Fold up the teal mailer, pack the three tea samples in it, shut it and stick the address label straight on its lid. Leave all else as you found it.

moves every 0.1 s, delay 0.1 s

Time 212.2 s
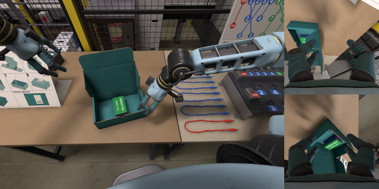C554 R507608319460592501468487406073t519455631i519545631m481545631r481455631e601538303 L421572340523591534456479587074t519545631i519455631m481455631r481545631e385528249

R513513540509462515500 L535491540504505500500
R509513538508466513500 L548496529503502500500
R504512530507473511500 L556498520
R491515515505483507500 L554500513e529492523
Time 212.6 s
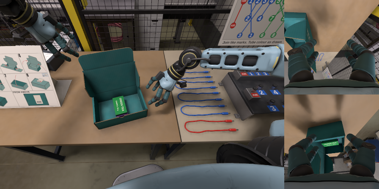C554 R512612331447584488514495401073t519455631i519545631m481545631r481455631e605545300 L432568355526590536462475589074t519545631i519455631m481455631r481545631e395527262

R478518501e479503519 L545500509
R478520495 L528500505
R485519495
R493518497501500500500
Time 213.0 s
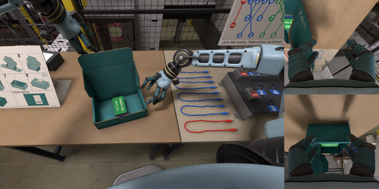C554 R507618334444581482529499404073t519455631i519545631m481545631r481455631e598547306 L448568360525589537462474589074t519545631i519455631m481455631r481545631e403525269

R498516498
R500512498
R499507498
R499502499
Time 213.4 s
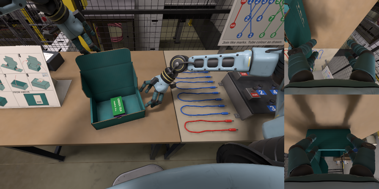C554 R505624334443581483529500404073t519455631i519545631m481545631r481455631e597549307 L449568360525589538462473589074t519545631i519455631m481455631r481545631e404524269

hold
hold
hold
hold
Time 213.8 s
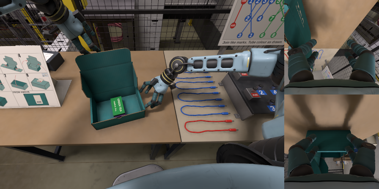C554 R505625334444581483529500404073t519455631i519545631m481545631r481455631e597549307 L449568360525589538462473589074t519545631i519455631m481455631r481545631e404524269

R499499499
L499500498
hold
R499499498
L499499498
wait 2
R499491499
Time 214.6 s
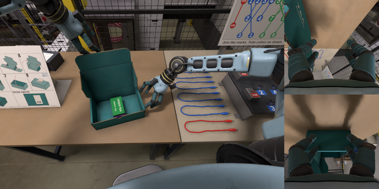C554 R505624334444581483529500404073t519455631i519545631m481545631r481455631e597549307 L448568360525589538462473589074t519545631i519455631m481455631r481545631e403524269

R498483498
R493479496
R488483494
R488491494
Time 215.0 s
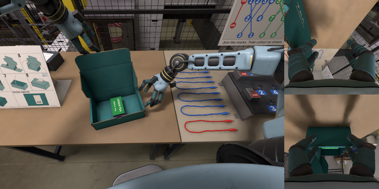C554 R504620333444581483529500404073t519455631i519545631m481545631r481455631e597548307 L448568360525589538462473589074t519545631i519455631m481455631r481545631e403524269

R492498496500501500500
R496506498
R499511498
R500515499
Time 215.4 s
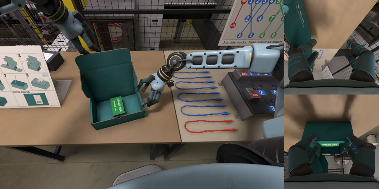C554 R501619332444581484528500404073t519455631i519545631m481545631r481455631e596547308 L448568360525589538462473589074t519545631i519455631m481455631r481545631e404524269

R500516499
R500512499
hold
hold
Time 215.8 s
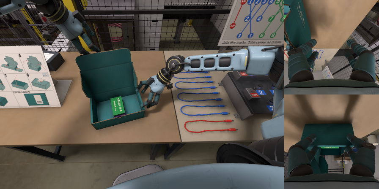C554 R501622333443580484528501404073t519455631i519545631m481545631r481454631e595549309 L448568360525589538462473588074t519545631i519455631m481455631r481545631e404525270

R502509500
hold
R502509499m500499501
Rr500501501
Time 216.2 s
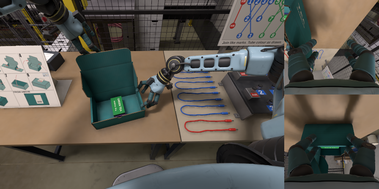C554 R501622333442580484528501404073t519455631i519545631m481546631r481455631e595549309 L448568360525589538462473589074t519545631i519455631m481455631r481545631e404525270

hold
hold
hold
hold
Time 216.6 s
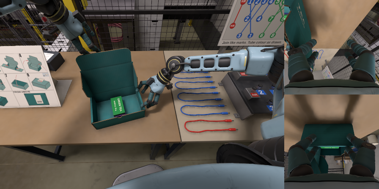C554 R501622333442580484528501404073t519455631i519545631m481546631r481455631e595549309 L448568360525589538462473588074t519545631i519455631m481455631r481545631e404525270

R504499499
R505491499
R506490499m500499501
R505493499m500499501
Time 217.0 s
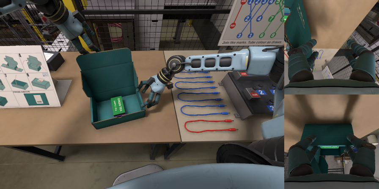C554 R502621333443580484528500404073t519455631i519545631m481545631r481455631e596548308 L448568360525589538462473589074t519545631i519455631m481455631r481545631e404525269

R503500498m500499500
R501506498m500501500r500499500
R499511499m500501499
R499512499
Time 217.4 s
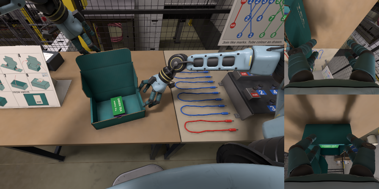C554 R503621332443581484528500404073t519455631i519545631m481544632r481456632e597548307 L448568360525589538462473588074t519545631i519455631m481455631r481545631e403524269

R500513499
Rr500499500
hold
hold
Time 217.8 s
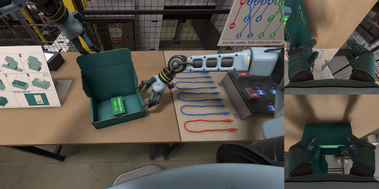C554 R502621333442580484528501404073t519455631i519545631m481545630r481455631e597549309 L448568361525589538462473588074t519545631i519455631m481455631r481545631e403525270

Rm500500502 L507500487500501501500t500503500i500497500m500497500r500503500
L514499473501501503500t500505500i500495500m500495500r500505500
L524499466502500504500t500504500
L532500467502499505500t500505500i500494500m500495500r500505500
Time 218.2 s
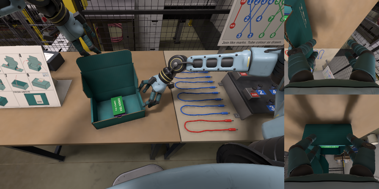C554 R502621333442580483528500404073t519455631i519545631m481546630r481456631e597549308 L450568357524589538463472589078t519547631i519454631m481453631r481547631e402523268

Rr500498501 L540503468503499506500t500503500i500495500
Rm500500502 L546506467503499507500t500505500i500492500m500494500r500506500
Rr500498501 L550511465504498508500i500492499
Rm500499502 L552517463504498510500t500503500i500492499
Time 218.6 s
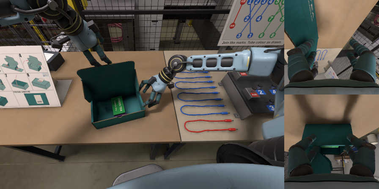C554 R502621333442579483528500404073t519455631i519545631m481545631r481456631e597549309 L463569345517589542464466587088t519552631i519448632m481448631r481552631e403517265

L544523460504498510500
Rr500497501 L533528458504499510500i500494499e530479501
Re495498503 L522534458504499510500e528482501
L516538460504499511500
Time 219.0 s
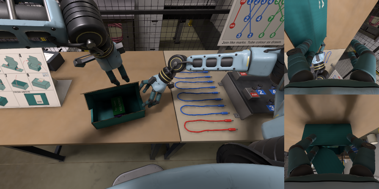C554 R502621333442579483528500404073t519455631i519545631m481545631r481456631e596549309 L478576332505588548466457584095t519555631i519444631m481445631r481555631e412510266

L514543464504499512500
Rr500497500 L512546468504499512500i500496498
Rm500500501 L510546474504499511500
L508545481502500510500
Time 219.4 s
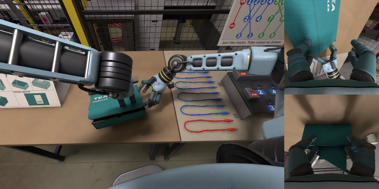C554 R502621334442579483528500404073t519455631i519545631m481545631r481455631e596549309 L484590319492585553472447580096t519555631i519444631m481445631r481555631e425506269

L503542494497500506500
L499538504492500501500e511520516
L499535499491500498500i500498500e505518513
L502533489
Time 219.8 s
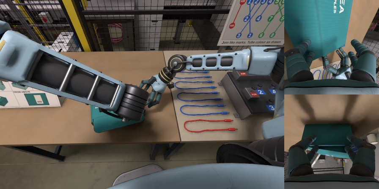C554 R502621334442579483528500404073t519455631i519545631m481545631r481455631e596549309 L485605315485584551477447581098t519555631i519441630m481445631r481555631e435511276

L504531485500500499500i500501501
L503530489504500501500
L501527495506500502500i500501500m500495499e515520511
L499523498506501502500i500502500m500494499e509522511
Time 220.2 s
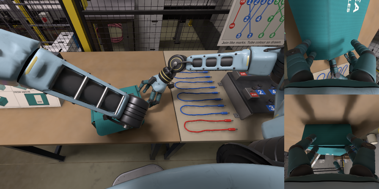C554 R502621334442579483528500404073t519455631i519545631m481545631r481455631e596549309 L487616312486586548476449583097t519555631i519442631m481449632r481555631e439516279

Rr500497501 L500516494m500495499e505518508
Rm500501501 L501509490m500495499
L502503487500500500500
L503499488498500499500i500501501
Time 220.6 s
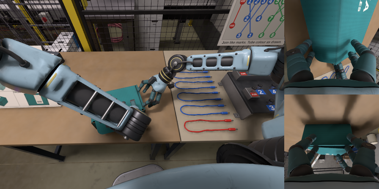C554 R502621334442579483528500404073t519455631i519545631m481545631r481455631e596549309 L487621309485584553477445581095t519555631i519444631m481444631r481555631e441521282

L501497493497500499500i500501501m500501501
Rr500496500 L499496500497500499500m500502501
L496496510
L495495517498500500500m500502500
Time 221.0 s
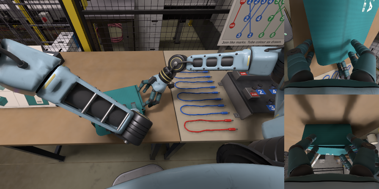C554 R502621334442579483528500404073t519455631i519545631m481545631r481455631e596549309 L488621306486585550477448582095t519555631i519444631m481443631r481555631e440521282

L493493522
L493489524498500499500
L492483525496500498500
L492478527494500498500i500505501m500504501
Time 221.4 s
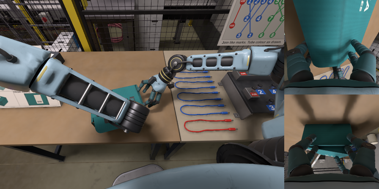C554 R502621334442579483528500404073t519455631i519545631m481545631r481453631e596549309 L486618312486586548477450583098t519555631i519441630m481442630r481555631e437520282

Rr500499500 L490477532492500498500
Rm500502500 L489480538490500497500i500504501
Rr500501500 L487487545489499497500i500504501m500503501
L486494548489500496500i500504501
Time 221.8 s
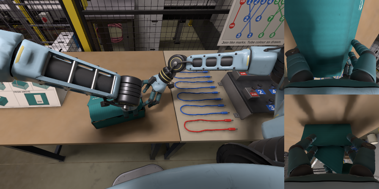C554 R502621334442580483528500404073t519455631i519545631m481544631r481452631e596549309 L483611322488591540475458587097t519555631i519443631m481443631r481556631e429519280

Rm500502501 L486498547489500497500i500504501
Rr500502501 L488500541490500497500m500502501
L492501527493500498500
L497500509
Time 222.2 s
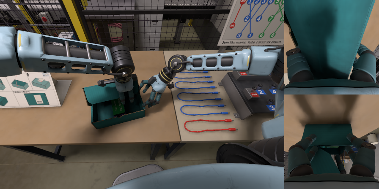C554 R502621334442580483528500404073t519455631i519545631m481546630r481453630e596549309 L479609336491596527474472592094t519555631i519445631m481445631r481556631e426526282

Rr500502501 L504494484502500500500e499487495
L510487464504500501500i500501500
Rm500500502 L514476450505500501500
L515467445505500501500i500499500m500499500
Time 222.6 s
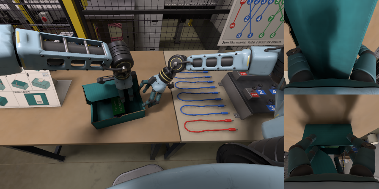C554 R502621334442579483528500404073t519455631i519545631m481546631r481454631e596549309 L480607334492596526474472592093t519555631i519446631m481446632r481556631e426524281

L512456454505499502500i500499500
Rm500499502r500502502 L508449468505500502500i500498500
L503449487504500502500
Rr500503501 L499456501503500501500
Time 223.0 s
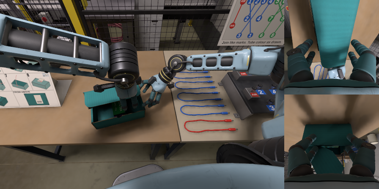C554 R502621334442579483528500404073t519455631i519545631m481546631r481454631e596549309 L485593318491594533474465590094t519555631i519446631m481445632r481556631e424512274

Rm500499501r500503501 L497472506
hold
Rr500504501 L499496502
hold
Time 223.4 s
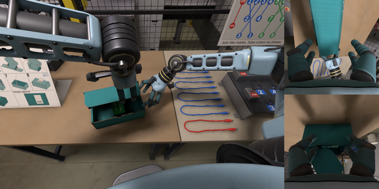C554 R502621334442579483528500404073t519455631i519545631m481546632r481454631e596549309 L484581319490593536474463589094t519555631i519445631m481445632r481556631e423508270

L500500500
hold
Rm500498500r500504500
L499501501
hold
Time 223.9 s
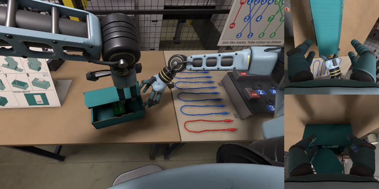C554 R502621334442579483528500404073t519455631i519545631m481546631r481454631e596549309 L484581319490593536474463589094t519555631i519445631m481445632r481556631e423508270

Rm500497501 L500501501
Rr500505501 L500501501
hold
hold
Rm500496501 L496502514498500500500
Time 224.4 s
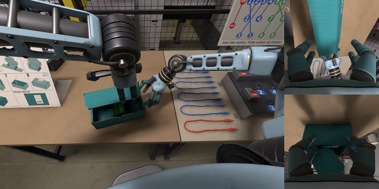C554 R502621334442579483527500404073t519455631i519545631m481546631r481454631e596549309 L484581319490593536474463589094t519555631i519445631m481445632r481556631e423508271

L494505526497500499500
Rm500496502r500506501 L495515521496500499500e503511509
L499527506497500499500
L502542490496500499500
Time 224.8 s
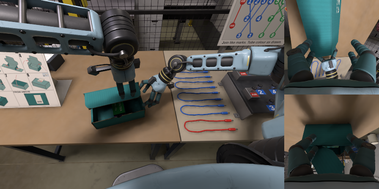C554 R502621334442579483527500404073t519455631i519545631m481546631r481454631e596549309 L483583325490594533474466590094t519555631i519445631m481445632r481556631e423511273

Rm500495502r500506501 L504552484496500499500
L502553491494500498500
L499549502493500498500
Rm500495501r500507501 L495540514493500498500
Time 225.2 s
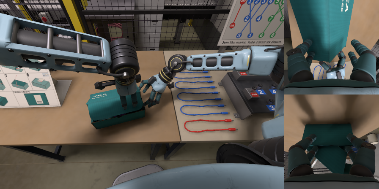C554 R502621334442579483528500404073t519455631i519545631m481546631r481454631e596549309 L484599322491596528474471592095t519555631i519444631m481444631r481556631e425517277

L493532520494500498500m500501500
L494525517493500497500i500501500
Rr500508501 L496522510491500497500i500502500
L499517502490500497500i500504500m500504500
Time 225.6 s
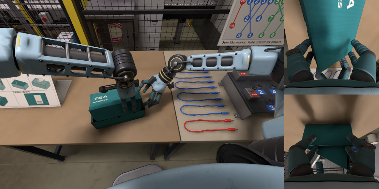C554 R502621334442579483528500404073t519455631i519545631m481546631r481454631e596549309 L483611326494598519473481594098t519555631i519442631m481442631r481556631e425526282

Rm500495501 L501511496490500497500i500505501
Rm500494501 L502501490492500497500i500505501m500505500
R500510498r500509501 L504493484494500498500i500505501m500505501
R501504498 L505491478494500498500
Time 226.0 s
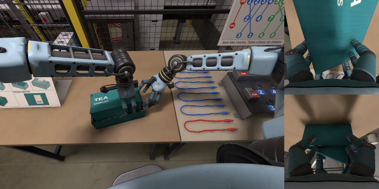C554 R502621334442579483528500404073t519455631i519545631m481546631r481454631e596549309 L483615325498600507472493596097t519556631i519443630m481443630r481557631e425531283

R505496499 L506494475495500499500i500500501m500500501
R515490502 L505500480496500499500i500498500m500498500
R524486505m500495501 L504504486r500497501
R521488503m500502500r500497500 L502509491t500497501r500497501
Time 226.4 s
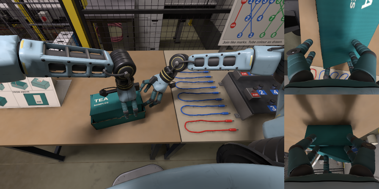C554 R505620333443580483528500404073t519455631i519545631m481542632r481460632e598548306 L485613317499600501472499596096t519557631i519445631m481446631r481557631e424529281

R511493501m500504499r500494499 L501513495r500497501
L499515498
Rm500503499r500496499 L499515499r500497500
L499511499
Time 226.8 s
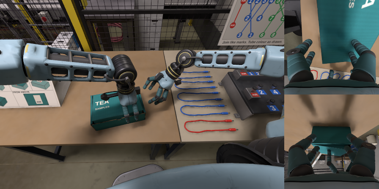C554 R510617334443581484528500404073t519455631i519545631m481543631r481457631e601547304 L485617316499600501472499596095t519555631i519444631m481445631r481556631e424531282

hold
hold
hold
hold
